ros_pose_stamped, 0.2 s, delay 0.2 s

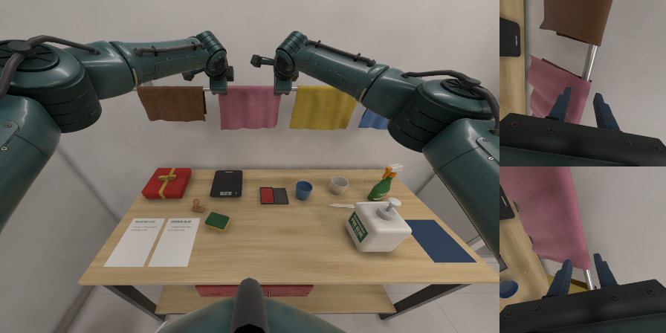R 767 -100 1286, 84 0 -54, 54 1 84, 39. L 769 94 1286, 84 0 -54, 54 -1 84, 39. Base. Head 0 38. Camera 116 0 1427, 79 0 -62, 0 -100 0
right_pose: {position: {x: 0.7667, y: -0.0997, z: 1.2861}, orientation: {x: 0.617, y: 0.623, z: 0.340, w: 0.340}}
right_gripper: {position: 0.0388}
left_pose: {position: {x: 0.7692, y: 0.0940, z: 1.2860}, orientation: {x: 0.622, y: 0.618, z: 0.341, w: 0.338}}
left_gripper: {position: 0.0394}
base: {forward: 0.0000, left: 0.0000, turn_left: 0.000}
head: {pan: -0.001, tilt: 0.663}

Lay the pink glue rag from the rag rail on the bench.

right_pose: {position: {x: 0.7758, y: -0.1002, z: 1.2806}, orientation: {x: 0.616, y: 0.623, z: 0.341, w: 0.340}}
left_pose: {position: {x: 0.7783, y: 0.0936, z: 1.2808}, orientation: {x: 0.618, y: 0.619, z: 0.346, w: 0.339}}
